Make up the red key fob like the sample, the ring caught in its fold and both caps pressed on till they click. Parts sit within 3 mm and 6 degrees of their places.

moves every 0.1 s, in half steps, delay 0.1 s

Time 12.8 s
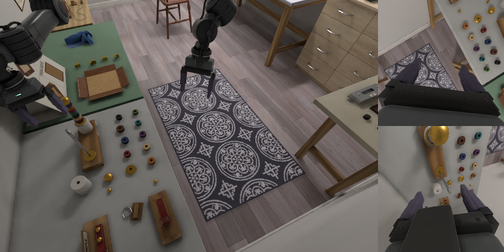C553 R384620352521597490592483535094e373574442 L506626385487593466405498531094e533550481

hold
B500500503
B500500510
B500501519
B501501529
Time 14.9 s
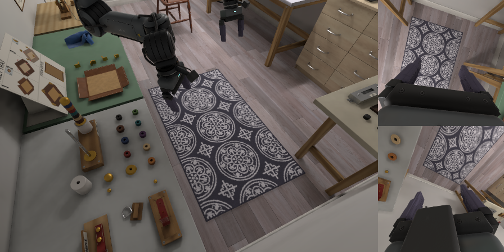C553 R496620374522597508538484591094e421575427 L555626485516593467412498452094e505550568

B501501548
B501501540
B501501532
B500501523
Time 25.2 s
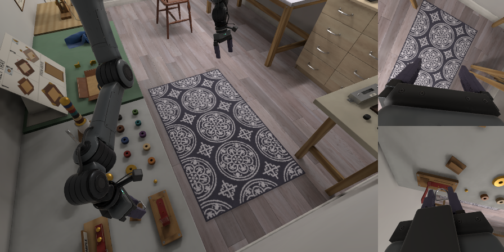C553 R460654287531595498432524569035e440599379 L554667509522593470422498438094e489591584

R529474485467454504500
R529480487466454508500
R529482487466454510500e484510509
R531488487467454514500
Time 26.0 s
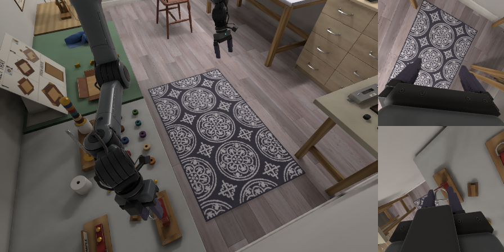C553 R475647281525592469403522487035e432603381 L554667509522593470422498438094e489591584

R531506487477462528500
R520512491486474520500
R507514497494488509500
R502510500
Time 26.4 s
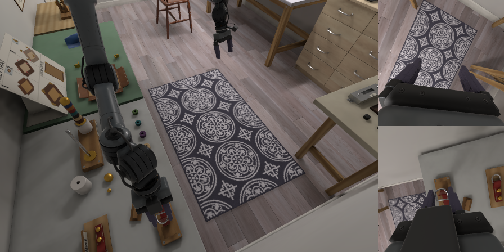C553 R480649279517591462407502463035e427601378 L554667509522593470422498438094e489591584

R502506500500498500500
hold
R500500498
hold
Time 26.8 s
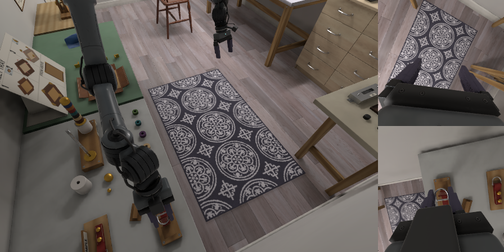C553 R480650278517591461408501461035e426601377 L554667509522593470422498438094e489591584

hold
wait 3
R500508500
R500516500500502500500
R500520502
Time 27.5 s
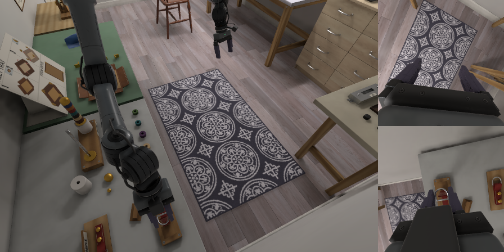C553 R480652278517591461408501461035e426601377 L554667509522593470422498438094e489591584

R500522502
R498526500
R498532498
R500546500
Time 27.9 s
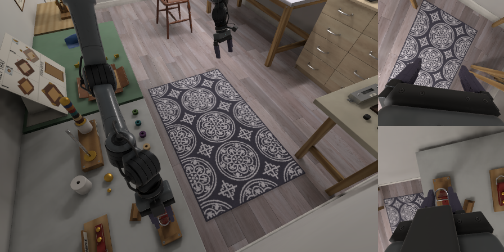C553 R480656279517591461408501462035e426601377 L554667509522593470422498438094e489591584

R500558500
R500558500
R500550498
R503538496
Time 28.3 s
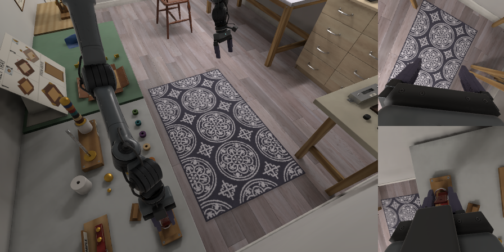C553 R480669278517591461408501462035e427599375 L554667509522593470422498438094e489591584

R503530494
R503520496
R500512498500500500511
R500506500
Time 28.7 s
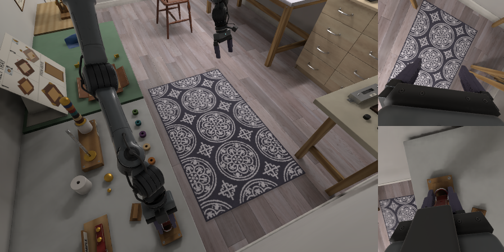C553 R480675277517591461408501462035e429598373 L554667509522593470422498438094e489591584

hold
hold
hold
hold
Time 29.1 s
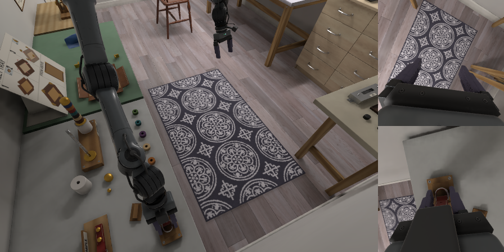C553 R480675277517591461408501462046e429598373 L554667509522593470422498438094e489591584

hold
hold
R500488498
R503474494504500503500
R506458487506500503500
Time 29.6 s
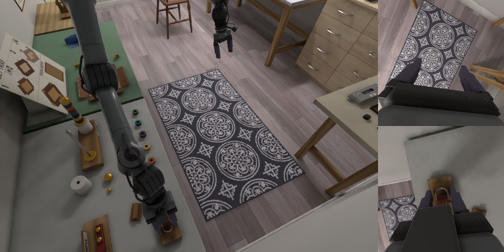C553 R480673277516591462408500462046e429597373 L554667509521593470422498438094e489591584

R508446479508498503500
R494448477508498503500
R481458478506500503500
R472476495
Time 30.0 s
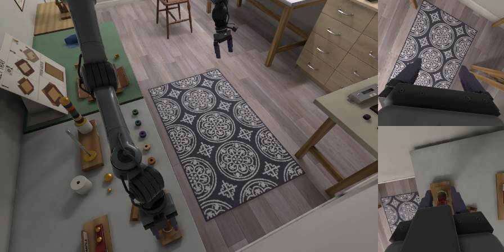C553 R480663273514593466408500461046e431594369 L554667509522593470422498438094e489591584

R469490513
R470502529
R477504537
R482510542
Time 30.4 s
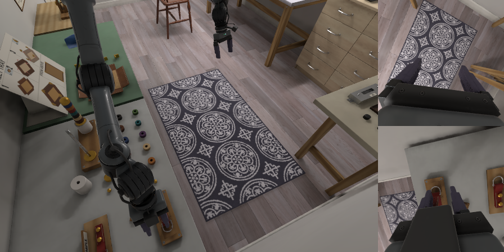C553 R474661278514593467408500461046e425599374 L554667509521593470422498438094e489591584

R482518542
R483526538
R486530532
R492534525
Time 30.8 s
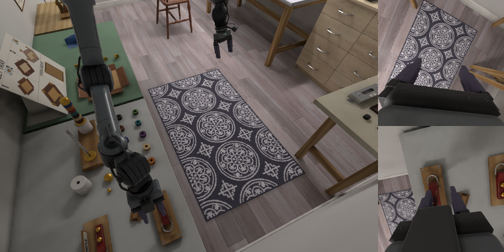C553 R470665285514593467408500461046e422604381 L554667509521593470422498438094e489591584

R492538521
R493536515
R496532509
R500522502
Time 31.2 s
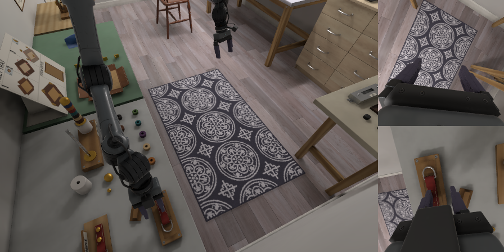C553 R469673289514593467408500461046e419606384 L554667509521593470422498438094e489591584

R500516500
R500508500
hold
hold
R500490502
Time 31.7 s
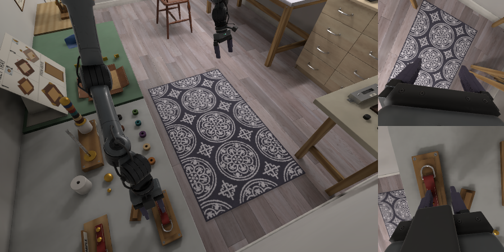C553 R469676289514593467408500461046e419606384 L554667509522593470422498438094e489591584

R499478504
R500468512
R497466528502498500493
R493478560
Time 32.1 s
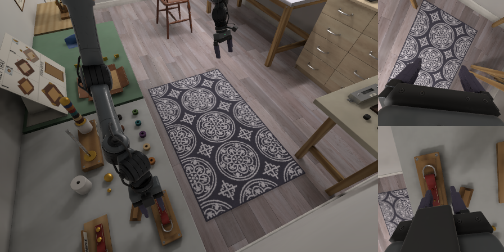C553 R469671291514593467408500461046e418607386 L554667509522593470422498438094e489591584

R491492584502498500488
R489502596504498503500
R490504592504500503492
R494514568502500500500
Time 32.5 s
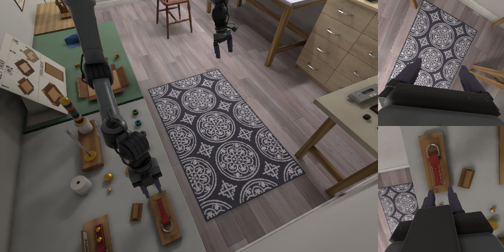C553 R466668309513594469408500460032e412614404 L554667509521593470422498438094e489591584

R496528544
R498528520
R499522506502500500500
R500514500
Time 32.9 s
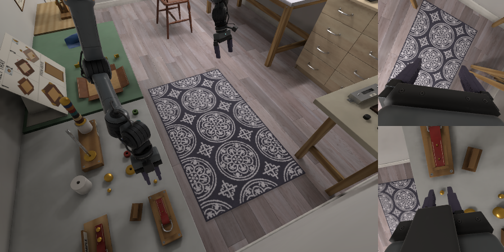C553 R466673318513594469408500460032e409615408 L554667509521593470422498438094e489591584

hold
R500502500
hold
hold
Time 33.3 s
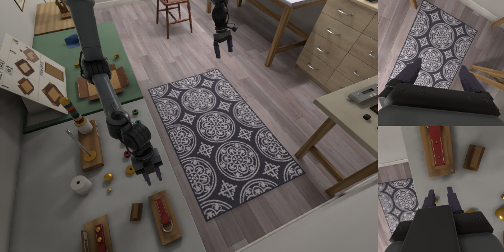C553 R466675318513595470408500460032e409614408 L554667509522593470422498438094e489591584

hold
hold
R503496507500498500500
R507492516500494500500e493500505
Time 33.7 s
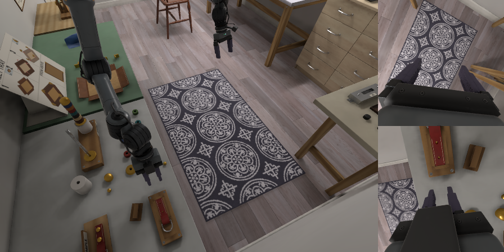C553 R466675318513595470409500460032e409615408 L554667509522593470422498438094e489591584

R516494535500492500500
R522498551502490500500
R526500559502490500500
R525500555500490500500
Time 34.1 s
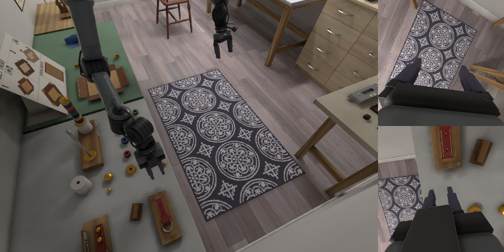C553 R469674326515595472411500454032e407615413 L554667509521593470422498438094e489591584

R516504537500492500500
R507508517
R503506505500498500500
R502504500500498500500
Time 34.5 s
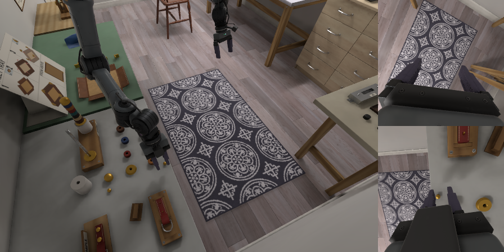C553 R472674333516595472414500450032e405615415 L554667509521593470422498438094e489591584

hold
hold
hold
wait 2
R506498511500498500500
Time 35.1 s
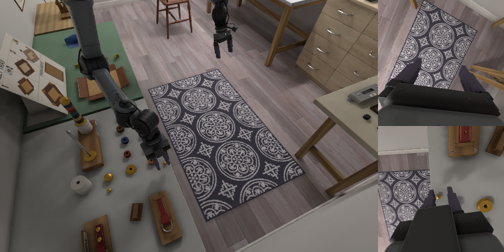C553 R472675333516595472414500449032e405615415 L554667509522593470422498438094e489591584

R510500522500494500500
R509516520
R505532509
R500532502
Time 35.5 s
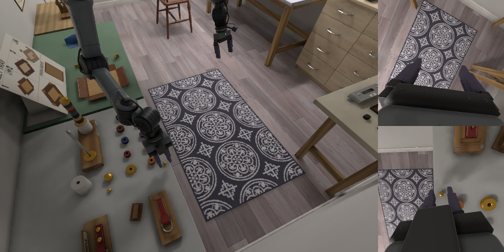C553 R474676337517595473415500447032e404615416 L554667509522593470422498438094e489591584

R500524502
R500512502
hold
hold
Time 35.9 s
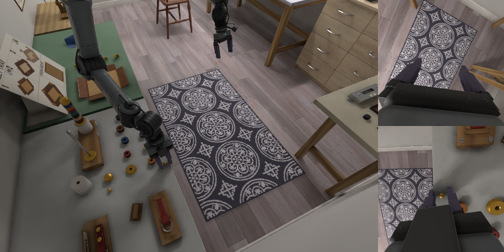C553 R474681337517595473415500447032e402615414 L554667509522593470422498438094e489591584

R500500498500498500468
hold
R500500500
hold
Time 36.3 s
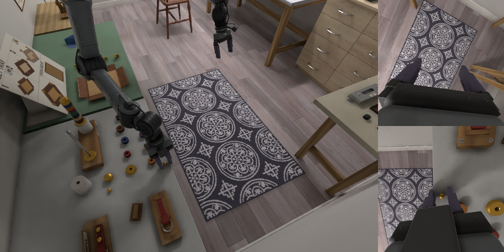C553 R474681337517595473416500446025e402615414 L554667509522593470422498438094e489591584

hold
hold
hold
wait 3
R500486500500502500500
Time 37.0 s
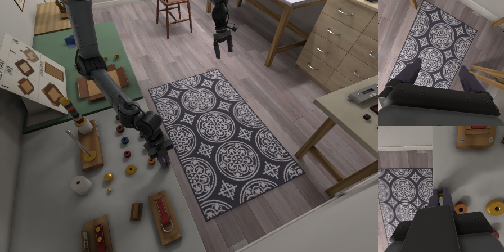C553 R474681337517595473416500446013e402615414 L554667509522593470422498438094e489591584

R500472498
R501456494502504500500
R499446486502506500500
R499454457500508500500
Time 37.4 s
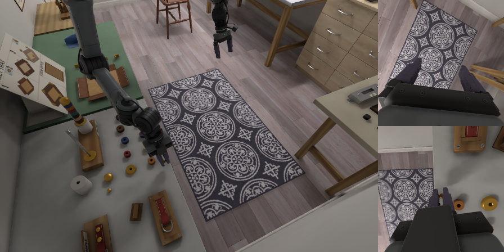C553 R474674336517595473415500448013e404615416 L554667509521593470422498438094e489591584

R497470426500510502500
R497484404500510502500
R498492398500508500500
R495496400500508500500
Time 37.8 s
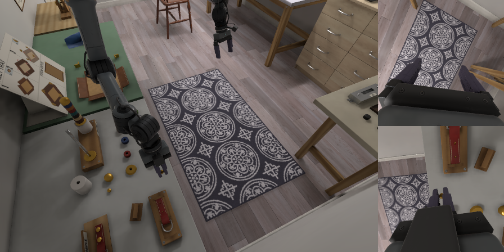C553 R474668316514595472411500455013e415614405 L554667509522593470422498438094e489591584

R495496404498508500500
R497496414498508500500
R496500430500506500500
R499508459500504500500
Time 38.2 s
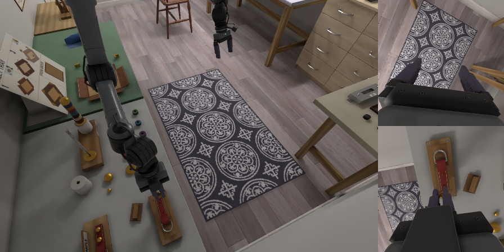C553 R473668298513595472409500460013e421609390 L554667509522593470422498438094e489591584

R499514486
R500514498498502500500
R500508500
hold
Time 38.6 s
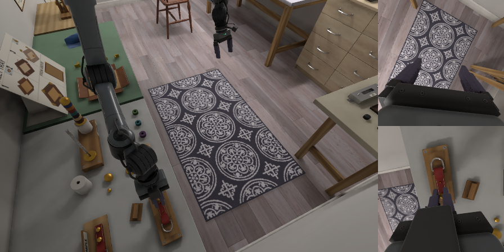C553 R473670296512595471408500461013e421608388 L554667509522593470422498438094e489591584

hold
hold
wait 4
R500510500
R498518500
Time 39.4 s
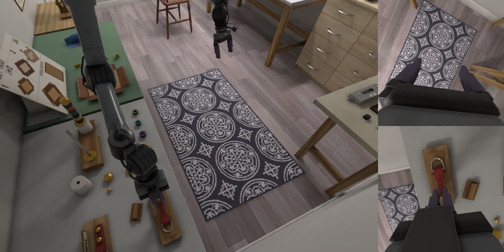C553 R473671296513595471408500461013e421608388 L554667509522593470422498438094e489591584

R498518500
R500514500
R502510500
R500508500
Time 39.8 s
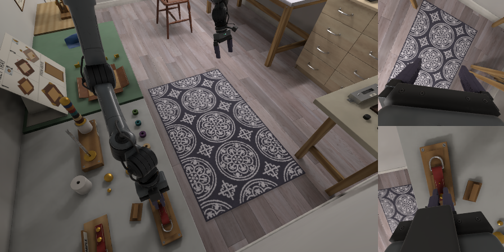C553 R473674296512595471408500461013e421607387 L554667509522593470422498438094e489591584

R500508500
R500510500
R500514502
R497520504
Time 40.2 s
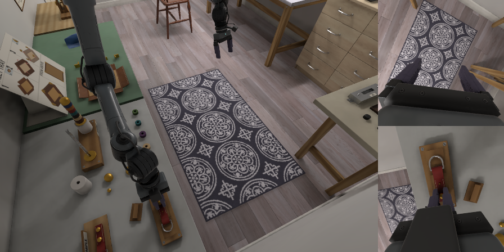C553 R473675295513595471408500461013e421607387 L554667509522593470422498438094e489590584

hold
hold
R497512504
R497506504
R498500502
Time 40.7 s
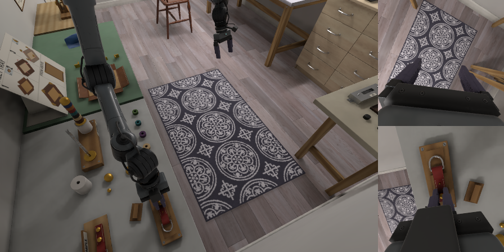C553 R473675295513595470408500461013e420607387 L554667509522593470422498438094e489591584

R500496502
R500494500
R500496500
hold
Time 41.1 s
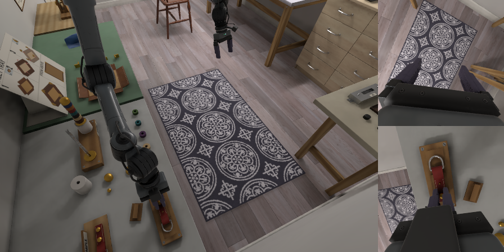C553 R473675295513595471408500461013e421607387 L554667509522593470422498438094e489591584

hold
R500502500
R500504500500500500511
R500504500
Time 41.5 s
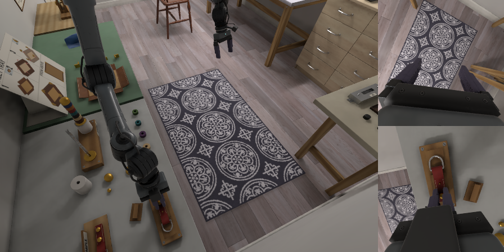C553 R473675295512595471408500461013e421607387 L554667509522593470422498438094e489591584

hold
hold
hold
hold
R500486500500506500500
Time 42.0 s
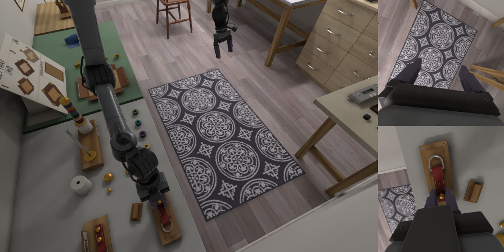C553 R473675295513595471408500461024e421607387 L554667509522593470422498438094e489591584

R496472501500512500500
R479466504500520500500
R457470511500528500503
R432482518500534500500
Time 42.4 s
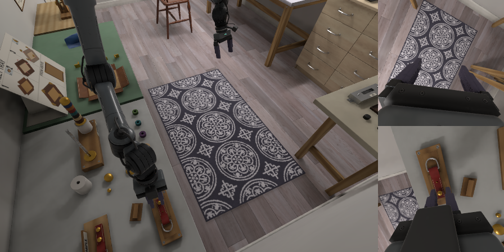C553 R468669296508595469403500475024e419609391 L554667509521593470422498438094e489591584

R415496523500536500504
R406502524500536500500
R404502524500536502506
R404502524500538502500
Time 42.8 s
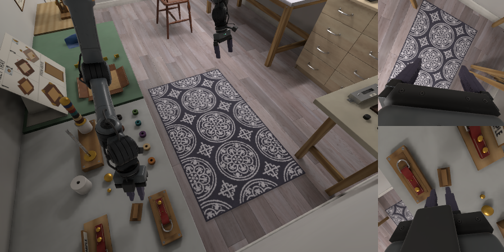C553 R451668301501595468400501499024e413612399 L554667509521593470422498438094e489591584

R406502526498538500507
R406502526500536500500
R408504524500536502500
R425512519500534502500e464498522
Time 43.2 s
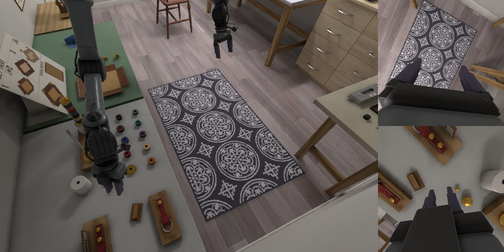C553 R430668307492595469404500527031e405614408 L554667509521593470422498438094e489591584

R444524517500530500500
R470528509500522500500
R491524503500512502500
R500514500500506502500
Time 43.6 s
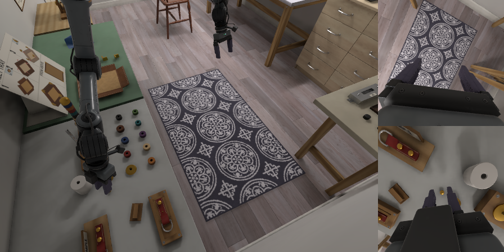C553 R420674309485594471411500546031e399613411 L554667509522593470422498438094e489591584

R500508500
hold
hold
hold
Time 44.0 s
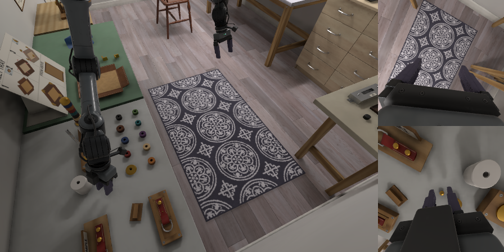C553 R420675309484594471412500547031e399613410 L554667509522593470422498438094e489591584

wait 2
R500508498
R500518498
R500522498
R500522500
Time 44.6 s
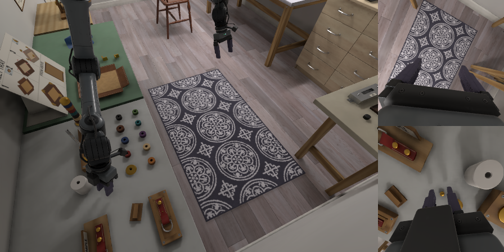C553 R420677309484594471412500547031e399613410 L554667509522593470422498438094e489591584

R500520500
R500516500
R500508500
hold
